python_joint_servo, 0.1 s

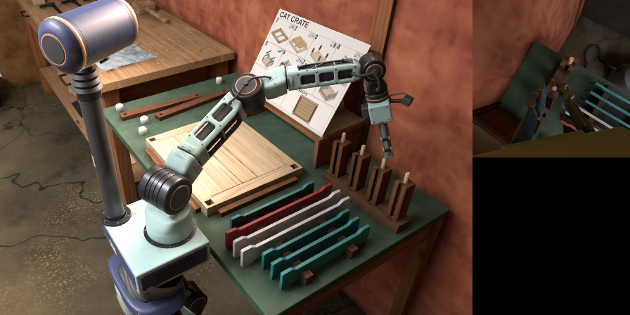R joints 162 -62 97 55 60 80 8, 703 -181 248, 24 -24 -94, -71 -70 -1, 25. Torso joints 363. Base. Camera -301 -827 1001, 45 67 -58, 83 -56 0
arm.servo_j([2.819, -1.084, 1.696, 0.960, 1.054, 1.402, 0.147])
arm.gripper.move(0.025)
torso.move(0.363)
base.move(0.000, 0.000, 0.000)

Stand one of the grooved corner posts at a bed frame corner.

arm.servo_j([2.809, -1.088, 1.697, 0.984, 1.056, 1.388, 0.138])
